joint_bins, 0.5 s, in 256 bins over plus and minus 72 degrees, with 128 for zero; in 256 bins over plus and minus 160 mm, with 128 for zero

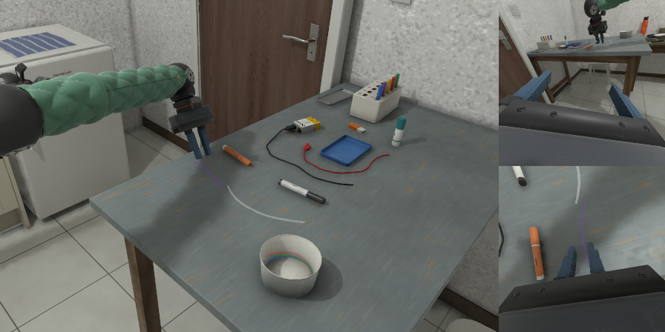R joints -62 146 46 65 96 -91 -61, 963 -509 50, -7 -50 -86, -99 14 0, 22. L joints 40 17 -16 103 81 -60 127, 870 49 65, 40 -91 -7, -86 -35 -36, 110. Torso joints 431. Camera 292 -1208 636, 66 52 -54, 64 -77 4

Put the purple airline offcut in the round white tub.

125 126 127 127 128 130 132 50 128 128 128 128 128 128 128 255 128
